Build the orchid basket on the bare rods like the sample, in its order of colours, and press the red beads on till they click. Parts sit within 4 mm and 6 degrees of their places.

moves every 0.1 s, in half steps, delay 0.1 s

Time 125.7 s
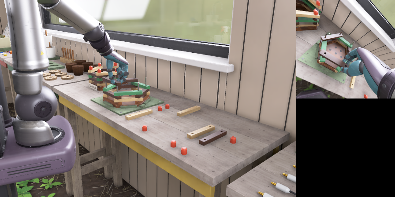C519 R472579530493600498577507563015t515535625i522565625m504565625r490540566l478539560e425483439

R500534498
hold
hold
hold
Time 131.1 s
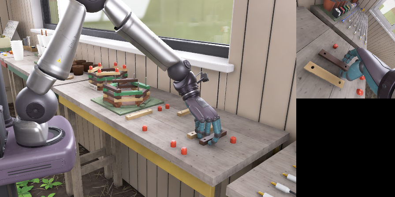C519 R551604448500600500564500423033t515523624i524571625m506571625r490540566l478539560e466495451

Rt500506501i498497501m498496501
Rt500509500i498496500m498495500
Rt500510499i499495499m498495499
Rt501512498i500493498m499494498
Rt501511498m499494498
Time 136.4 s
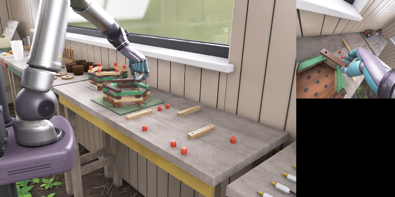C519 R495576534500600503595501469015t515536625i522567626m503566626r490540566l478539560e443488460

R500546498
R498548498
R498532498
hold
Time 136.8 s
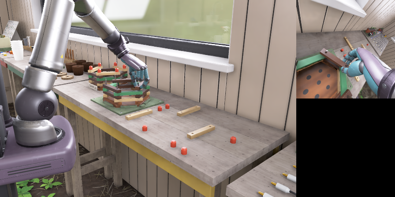C519 R495584534500600503595502469015t515536625i522567626m503566626r490540566l478539560e446490463

R500502498
hold
hold
Rt500507498i500497499m500497499
R500494498t500501500i500500501m500499500
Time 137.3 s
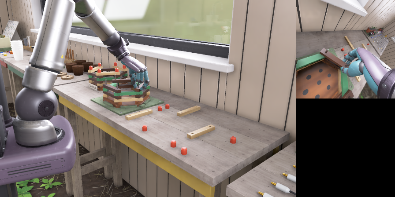C519 R495585534500600503595501469015t515536625i522567626m503566626r490540566l478539560e447490464

R500476498t500498500i500502500m500502500
R500454496t500496500i500504500m500504500
R502428496500506500500t500487499i500509499m500509499
R509422491500514500500i501506499m502507499
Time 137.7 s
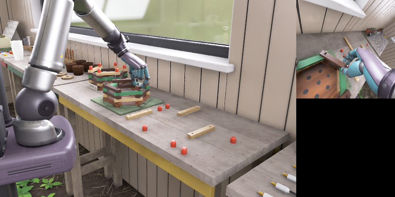C519 R495580534500600503595501468022t515532625i522570626m503569626r490540566l478539560e446489463

R535452478500522500500t500492500i501500500m503501500
R564498462498528500500t500498500i501496500m503497500
R585532448498530500500
R592548444498530500500
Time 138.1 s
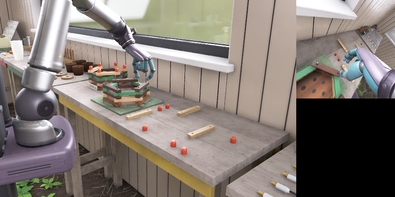C519 R503574530500600503590501456034t515522625i523572626m506572625r490540566l478539560e445489461

R594550444498530500500
R594552444498530498500i501500500
R594552444498530498500
R592550444498530500500e559532520
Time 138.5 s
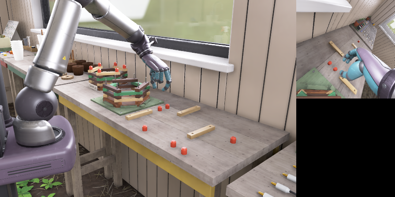C519 R520583520500600501580501440033t515523624i524571626m506571625r490540566l478539560e453492465

R589548446498528500500e561536518
R583546448498528500500
R567538457500522500500
R548526469500516500500
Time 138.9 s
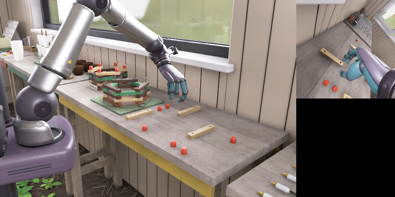C519 R537593510500600500567500426033t515523624i524571626m506571625r490540566l478539560e465500469

R527512480
R511504491500504498500
hold
hold
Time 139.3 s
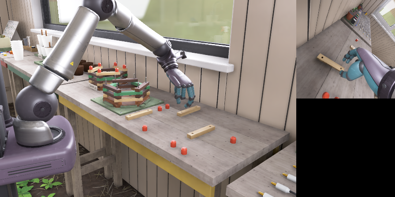C519 R541595508500600500564500423033t515523624i524571626m506571625r490540566l478539560e468502470

hold
R498518498
R498536496
R498548496
R498546498
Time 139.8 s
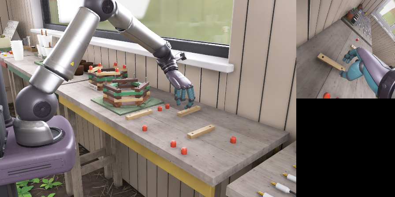C519 R541598508500600500564500423033t515523624i524571626m506571625r490540566l478539560e468502471

R498530498
hold
hold
hold
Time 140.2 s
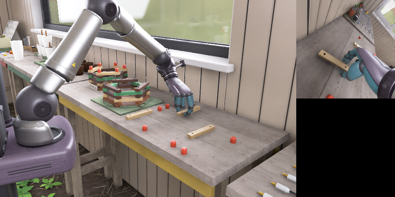C519 R540604508500600500564500423033t515523624i524571626m506571625r490540566l478539560e470504472

Rt501507500i497496500m498496501
Rt500510500i498495500m498495500
Rt500510499i499494499m498495499
Rt501511499i500493499m499494499
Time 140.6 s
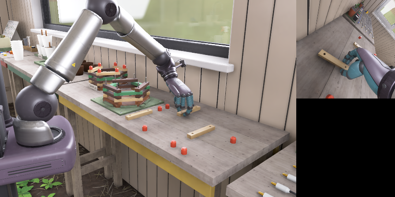C519 R540604508500600500564500423022t515530625i522567626m504567626r490540566l478539560e470504472

Rt502511499i500494499m500494499
Rt501512498i499494499m500494499
Rt501514497i499493498m501494498
Rt500514496
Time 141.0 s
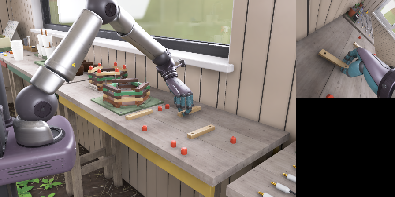C519 R540604508500600500564500423015t516534625i522565625m504565626r490540566l478539560e470504472

Rt499515496
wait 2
R500476498500498500500
R496450500500496500500
R477422510500492500500
